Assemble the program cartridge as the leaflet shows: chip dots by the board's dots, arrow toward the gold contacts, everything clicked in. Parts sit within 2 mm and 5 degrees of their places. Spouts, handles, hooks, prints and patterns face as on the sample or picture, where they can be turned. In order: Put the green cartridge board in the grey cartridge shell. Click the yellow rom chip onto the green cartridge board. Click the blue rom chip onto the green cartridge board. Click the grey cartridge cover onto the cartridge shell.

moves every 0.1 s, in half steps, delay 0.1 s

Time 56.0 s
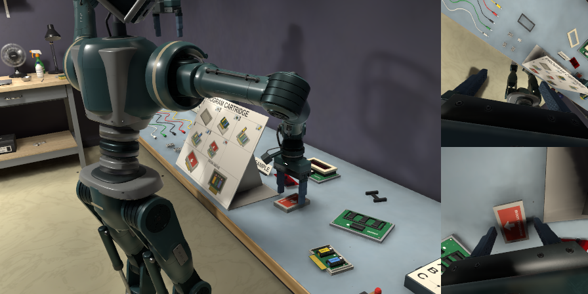C520 R551638511500600500445501584078e534545448 L454525630501600500575500433110e380486631

R504522498
R502518498
R500510500
hold
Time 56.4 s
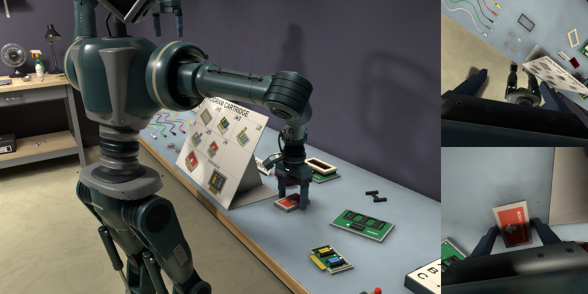C520 R552643510500600500445500583078e535545450 L454525630501600500575500433110e380486631

hold
R500500500500502500460
R500500500500502500460
R500500500500500500460
R500500500500500500460
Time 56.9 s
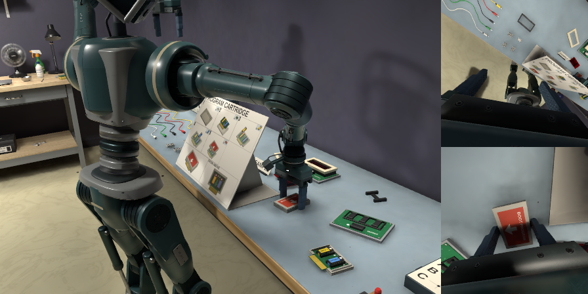C520 R552643510500600500445500584063e535545450 L454525630501600500575500433110e380486631

R500500500500500500460
R500500500500500500490
R500500500500500500490
R500500500500500500490
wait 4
R500486500
R500470496500504500500
R503452486500520500500
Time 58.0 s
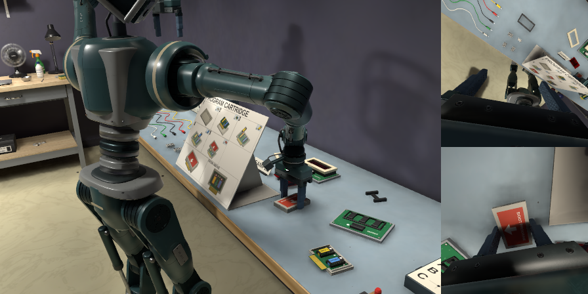C520 R552642510500600500445501584059e535545450 L454525630501600500575500433110e380486631

R507442472500540502500
R510440452500558502500
R513444433500568500500
R515456419500572500500
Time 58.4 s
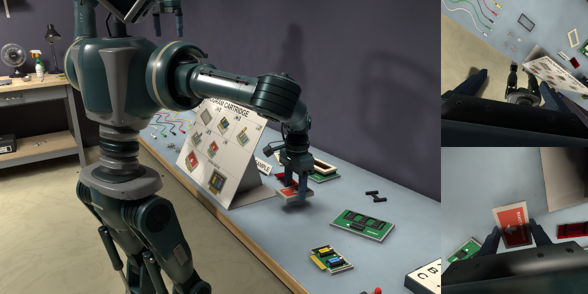C520 R553631504500600500468500595059e526544441 L454525630501600500575500433110e380486631

R516466411500570500500e422500453
R514478403498570500500e422502459
R514484399498570500500e427504467
R512490395500568502500e431502473
